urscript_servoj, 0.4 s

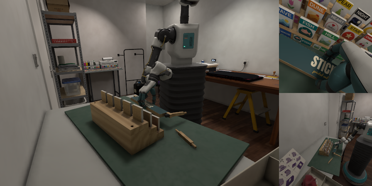R joints -8 20 119 -14 -94 76, 361 -389 84, 13 6 -99, 35 -94 -1, 49, tips 16 15 124, 24 80 126, 6 80 125, -10 43 56, -22 41 51. Torso joints 438. Base. Camera 1112 -579 387, -94 18 -29, 19 98 -4
servoj([-0.1380, 0.3485, 2.0849, -0.2360, -1.6359, 1.3184])
rq_move(124)
set_thumb([0.016, 0.015, 0.124])
set_index([0.024, 0.080, 0.126])
set_middle([0.006, 0.080, 0.125])
set_ring([-0.010, 0.043, 0.056])
set_little([-0.022, 0.041, 0.051])
set_torso([0.438])
set_base([0.000, 0.000, 0.0000])

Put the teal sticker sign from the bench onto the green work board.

servoj([-0.1757, 0.2847, 2.0079, -0.2914, -1.5317, 1.3485])
rq_move(163)
set_thumb([0.017, 0.039, 0.119])
set_index([0.023, 0.067, 0.124])
set_middle([0.006, 0.069, 0.123])
set_ring([-0.011, 0.043, 0.056])
set_little([-0.021, 0.041, 0.051])
set_base([0.000, 0.000, -0.0002])
